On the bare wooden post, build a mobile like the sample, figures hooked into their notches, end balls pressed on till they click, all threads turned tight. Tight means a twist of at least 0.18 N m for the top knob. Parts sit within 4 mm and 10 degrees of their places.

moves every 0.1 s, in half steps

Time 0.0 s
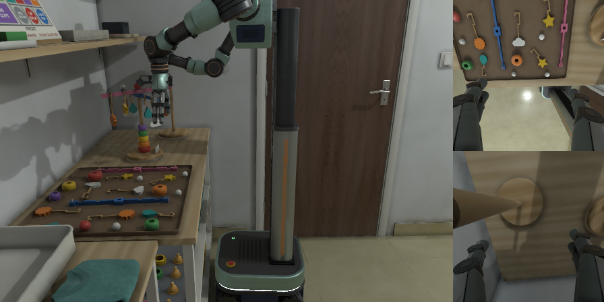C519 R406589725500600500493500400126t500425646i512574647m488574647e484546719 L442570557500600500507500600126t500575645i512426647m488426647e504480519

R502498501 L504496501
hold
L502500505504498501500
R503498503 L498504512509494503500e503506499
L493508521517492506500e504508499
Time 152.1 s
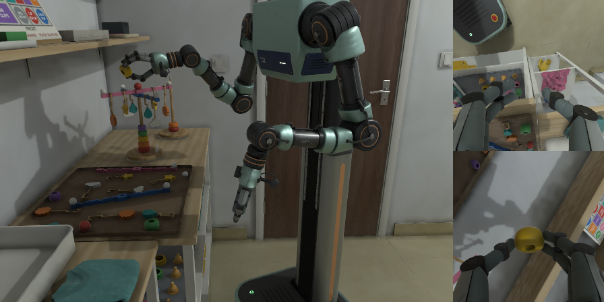C519 R409533580406516471502416445040t500471645i512529647m488528647e513573635 L504624475471596496484491402042t500530645i512471646m488471647e596575503

B503485447
B503482437
B503480430
B503479427
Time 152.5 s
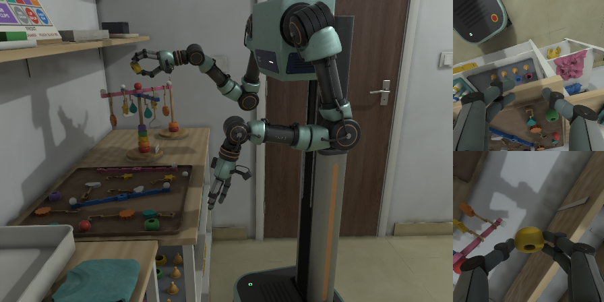C519 R411533615402516488493416446040t500471645i512529647m488528647e523573650 L486624495471596501467491406042t500530645i512471646m488471647e581575505

B503478422
B503479424
B503479426
B504480430
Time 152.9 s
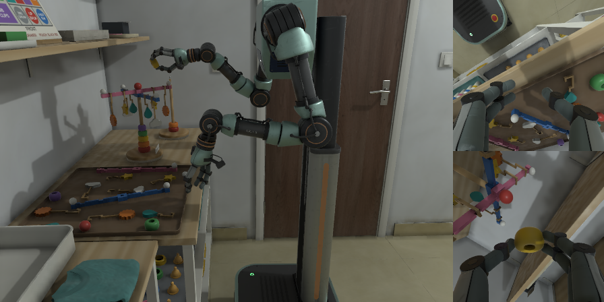C519 R423533658402516511481416449040t500471645i512529647m488528647e540573667 L468624524472596507446491416042t500530645i512471646m488471647e564575512

B503483437
B503486448
B502488457
B502491469
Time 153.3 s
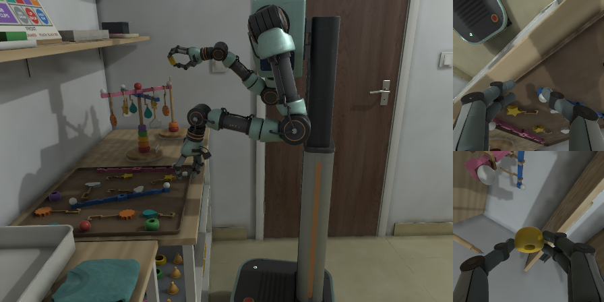C519 R437533686405516527473416453040t500471645i512529647m488528647e554573676 L460623547473596512433490426042t500530645i512471646m488471647e552575519

B501495482
hold
hold
hold
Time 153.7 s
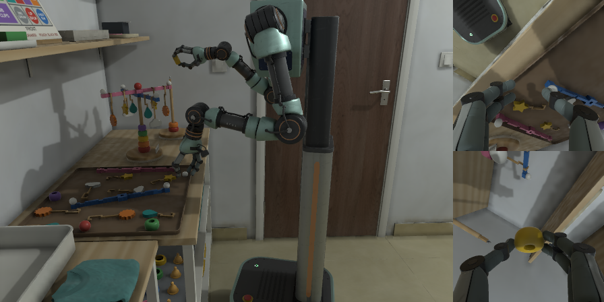C519 R440533691406516530471416454040t500471645i512529647m488528647e557573677 L459624551474596513431491428042t500530645i512471646m488471647e550575521

hold
hold
hold
R492504510505500493500
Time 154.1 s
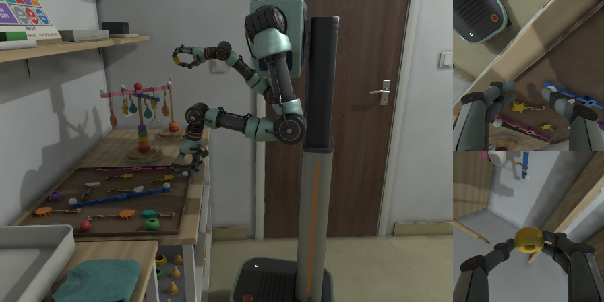C519 R440533691406516530471416454040t500471645i512529647m488528647e557573677 L459624551474596513431491428042t500530645i512471646m488471647e550575521

R480510521512500483500
R461520546522502467500
R448530569529504453500
R446532587529504440500
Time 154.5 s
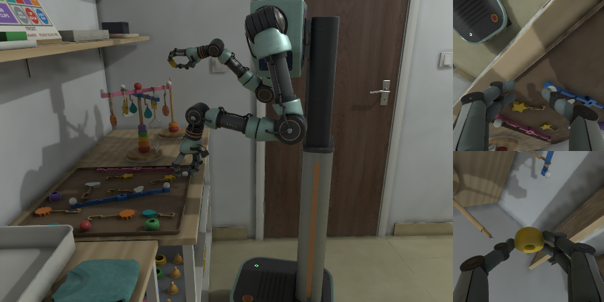C519 R432538701412532535453432443040t500471645i512529647m488528647e544571681 L459624551474596513431491428042t500530645i512471646m488471647e550575521

R452530594528502433500
R464522591523498430500
R477518583517494428500
R487514567507488432500
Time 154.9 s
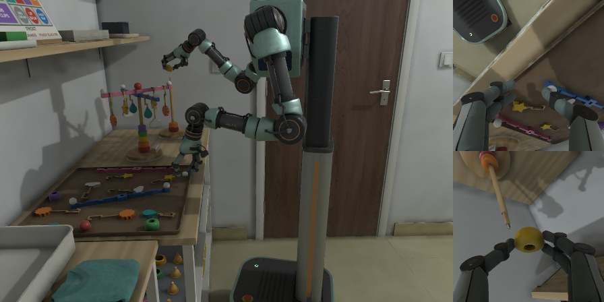C519 R424545720436565542430474434040t500471645i512529647m488528647e521559687 L458624551474596513431491428042t500530645i512471646m488471647e550575521

R489516555501482437500
R494518540496480452500
R497520527495480466500
R501516515496488482500
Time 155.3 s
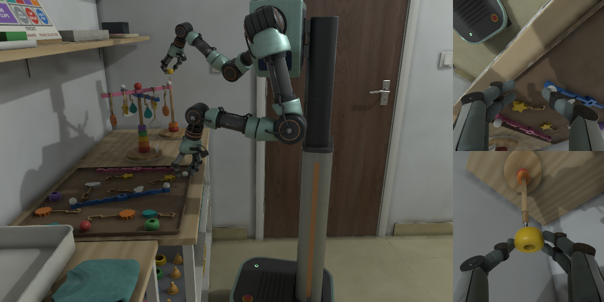C519 R422550730459585533435498424040t500471645i512529647m488528647e508546690 L458624551474596513431491428042t500530645i512471646m488471647e550575521

R502510505498496493500
hold
hold
hold
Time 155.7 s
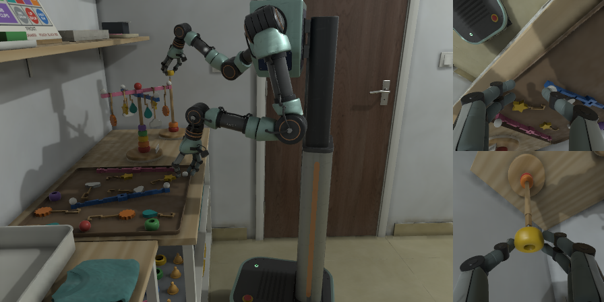C519 R423551731461587531437500423040t500471645i512529647m488528647e507545690 L459624551474596513431491428042t500530645i512471646m488471647e550574521

R503500499500500500500
R503504499
R504512499
R505522498
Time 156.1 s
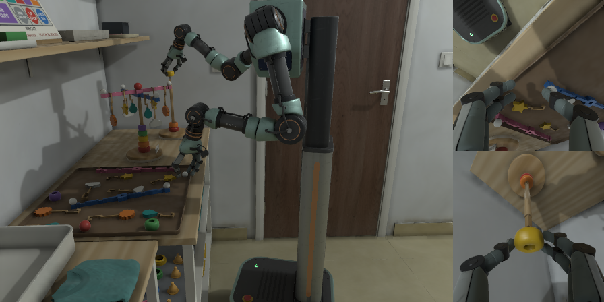C519 R423553731461587531437500423040t500471645i512529647m488528647e508546690 L459624551474596513431491428042t500530645i512471646m488471647e550575521

R503532497
R503538499
R503540499
R503536499
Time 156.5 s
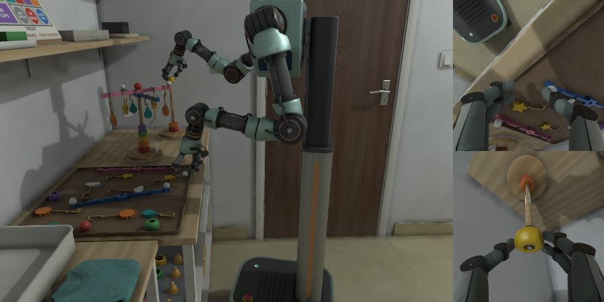C519 R423560731461587531437500423040t500471645i512529647m488528647e511549690 L459624551474596513431491428042t500530645i512471646m488471647e550575521

R503536499
R503538499
R503554499
R501568498
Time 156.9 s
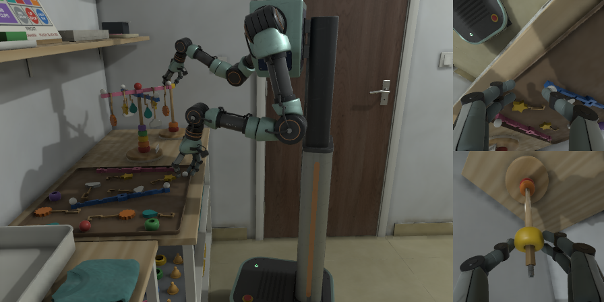C519 R423571731461587531437500423040t500471645i512529647m488528647e514553688 L459624551474596513431491428042t500530645i512471646m488471647e550575521

R503580499
R503580499
R503584499t500508499m500492498
R503584499
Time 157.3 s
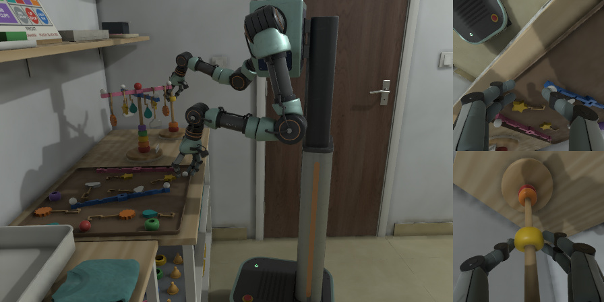C519 R423588731461587531437500423040t500471645i512529647m488528647e518557685 L459624551474596513431491428042t500530645i512471646m488471647e550575521

R503584499
R503582499500500500500
R503578499t500506498i500494498m500495498
R503570499t500507498i500493498m500494498
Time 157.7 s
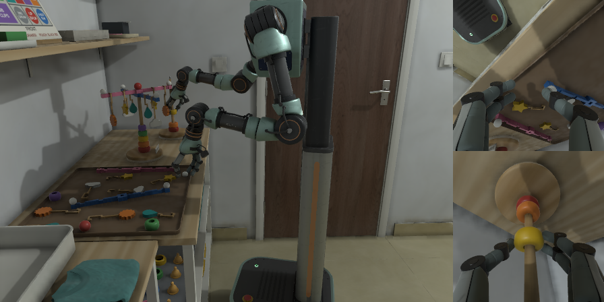C519 R423607730462587531437500423040t500471646i512529646m488528646e519560682 L459624551474596513431491428042t500530645i512471646m488471647e550575521

R503552499t500508498
R503534499t500510498i500492499m500493499
R503518499
R503508499t500509498i500492498m500493498
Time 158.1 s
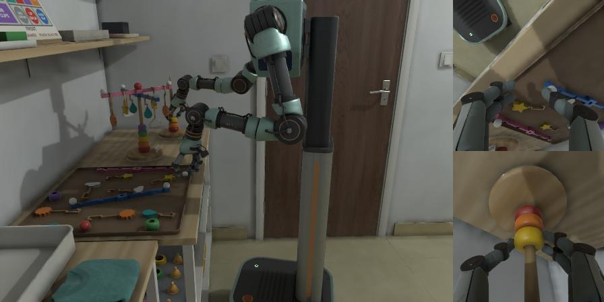C519 R423616731462587531437500423040t500471646i512529647m488528646e519561681 L459624551474596513431491428042t500530645i512471646m488471647e550575521

R503502499i500491498
hold
hold
hold
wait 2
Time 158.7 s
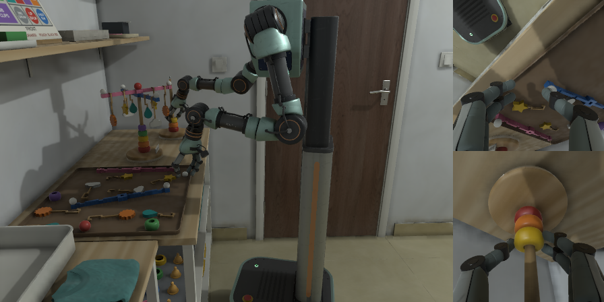C519 R423616731462587531437500423040t500471646i512529646m488528646e519561681 L459624551474596513431491428042t500530645i512471646m488471647e550575521

R504498499
hold
hold
Rt500507499i500493499m500494499
Rt500502500i500498500m500498500
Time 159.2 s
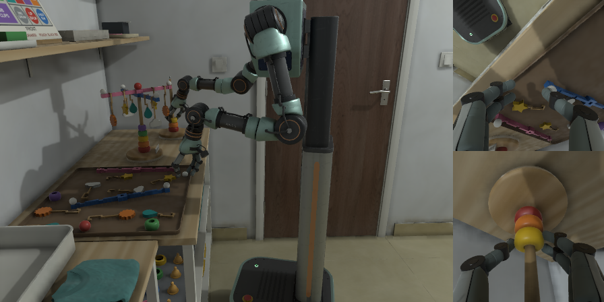C519 R423616731461587531437500423041t500471646i512529647m488528646e519561681 L458624551474596513431491428042t500530645i512471646m488471647e550575521

Rt500499500i500501500m500501500
Rt500498500i500502500m500502500
Rt500497500i500503500m500503500
Rt500496500i500504500m500504500
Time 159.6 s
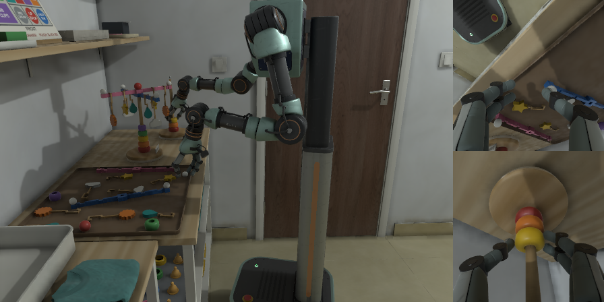C519 R423616731462587531437500423046t500468646i512532647m488531646e519561681 L459624551474596513431491428042t500530645i512471646m488471647e550575521

Rt500492500i500507500m500508500
Ri500505500m500506500
hold
hold
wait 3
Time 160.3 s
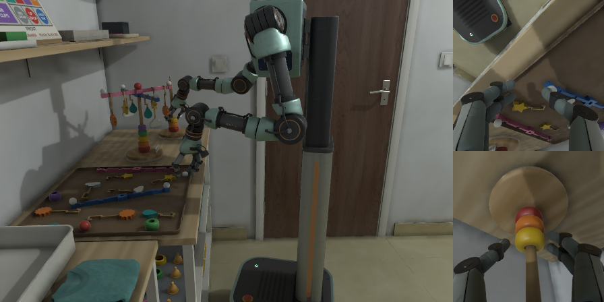C519 R423616731462587531437500423059t500461646i512537647m488538646e519561681 L459624551474596513431491428042t500530645i512471646m488471647e550575521

R506490496 L502496488500490500500t500504500i500496500m500495500
R514480490 L500494475500474500500t500507500i500493500m500492500
R526464480 L496492450498452499500
R535450472 L491490429496434499500m500496500
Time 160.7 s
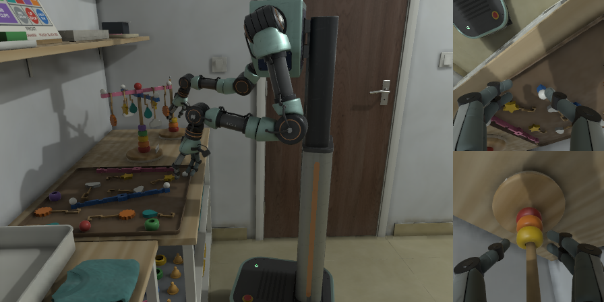C519 R426613729462587531437500423059t500461646i512537647m488538646e522563681 L458623545472596507446491416053t500536645i512466646m488465647e550574516

R542440466 L481488415496420501500
R541442468498500499500 L470490409494414504500
R532456475 L464492405491412507500
R520472484 L460494401490410511500
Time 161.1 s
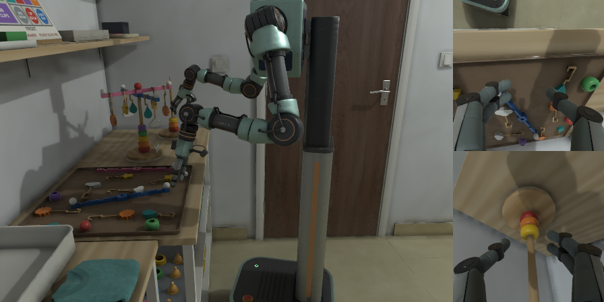C519 R434601722461587531437499423059t500461646i512537647m488538646e531566681 L452621526472595486504486401056t500537645i512464646m488464647e542572504

R509488493 L460494401491410514500
L462496402494414517500
L465500401493414521500
R503496499 L470504398494414523500
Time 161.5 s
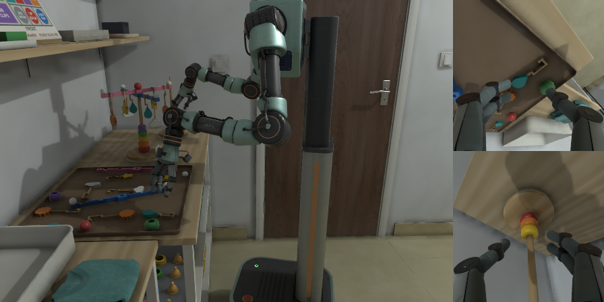C519 R435600721462587530437499423059t500461646i512537647m488538646e532567682 L444621504478590463564485425056t500537645i512464646m488464647e531569495

L479508402496418524500
L487512411498426525500
L493512434500446519500
L500508458500464513500
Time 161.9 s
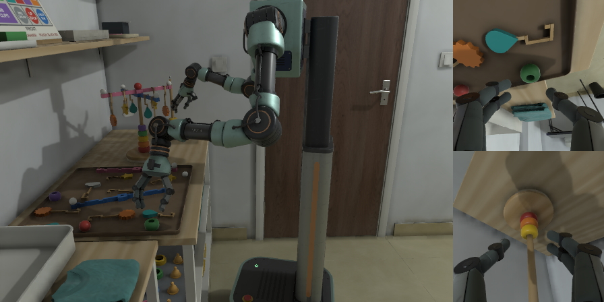C519 R435600721462587531437499423059t500461646i512537647m488538646e532567682 L441623485486587452595497468056t500537645i512464646m488464647e524564488

L502502482500482506500
hold
hold
hold
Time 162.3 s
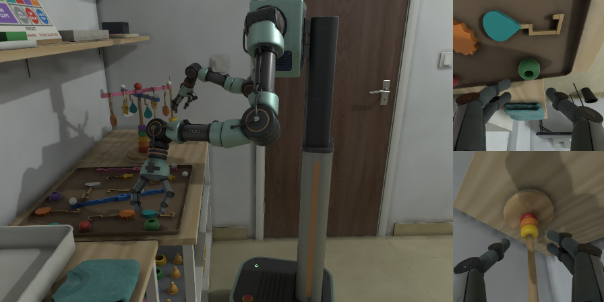C519 R435600721462587531437499423059t500461646i512537647m488538646e532567682 L441624482488586451597500476056t500537645i512464646m488464647e523564487

hold
hold
L502504501
L502510501
L502520501
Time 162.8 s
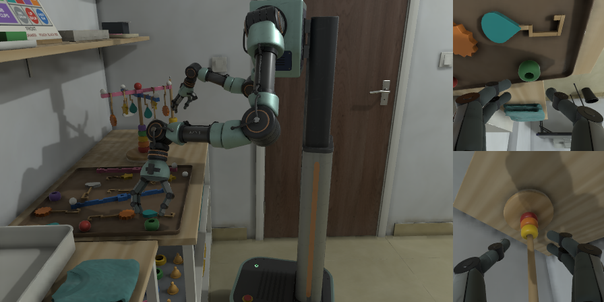C519 R435600721462587531437499423059t500461646i512537647m488538646e532567682 L441625482488586451597500476056t500537645i512464646m488464647e523564488

L504528501502502501500
L504532501
L504532501
L502526501
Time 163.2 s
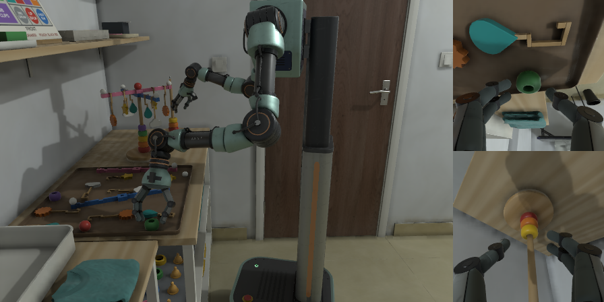C519 R435600721462587531437499423059t500461646i512537647m488538646e532567682 L441632483488587452597500475056t500537645i512464646m488464647e524566491

L502522501
L502516501
L502510501
hold
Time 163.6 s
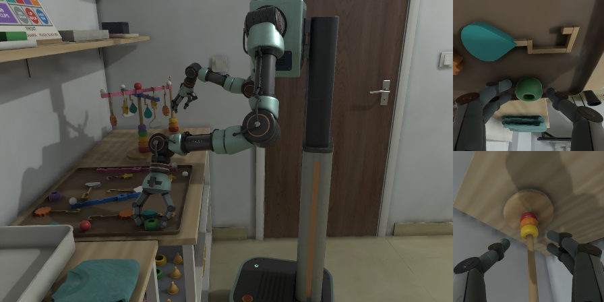C519 R435600721462587530437499423059t500461646i512537647m488538646e532567682 L441635483487587452597500475056t500537645i512465646m488464647e524568493

hold
Li500498501
hold
Lt500496500i500503501m500504500
Lt500488500i500511500m500512500
Li500512500m500512500
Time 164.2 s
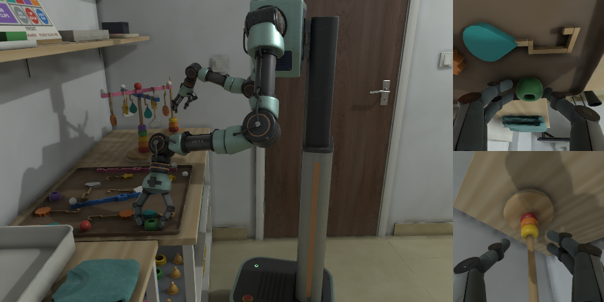C519 R435600721462587530437499423059t500461646i512537647m488538646e531567682 L440635483487587452597501475044t500530645i512469647m488470647e524568493

Lt500490500i500512500m500511500
Lt500497499i500503499m500503499
Lt500494498i500504499m500504498
Lt500491497i500506498m500506498
hold
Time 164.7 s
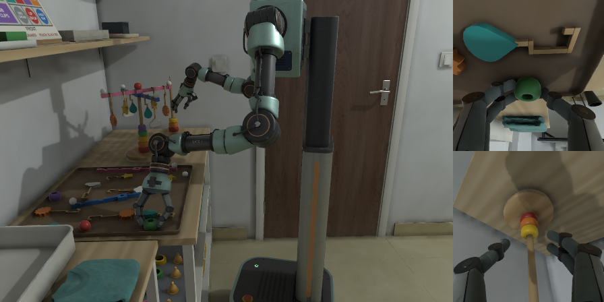C519 R435600721462587530437499423059t500461646i512537647m488538646e532567682 L440635483487587452597501475036t500526645i512472646m488474646e524568493

R504500499 Lt500491498i500508499m500508499
R508508494499498497500 L505496498m500508498
R516520484498498495500 L505488498
R530542468495500490500 L503472499498498499500t500493498i500506498m500507498
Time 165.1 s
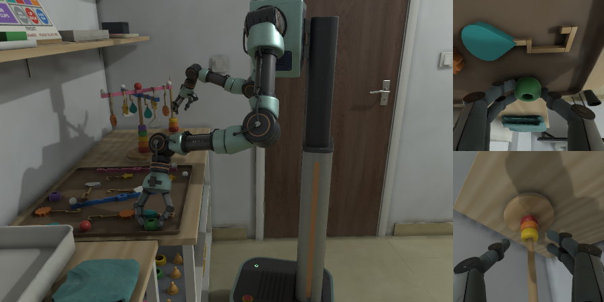C519 R436602720463588529437500422059t500461646i512537647m488538646e533567681 L441635483487587452597500475036t500526645i512473647m488474646e524567493

R545558456493500485500 L500456500t500494499i500505499m500505499
R557570446491498482500 L495442507501500503500
R565572442490498480500 L485432518504504506500
R570572440488500479500 L468436542509508516500t500493498
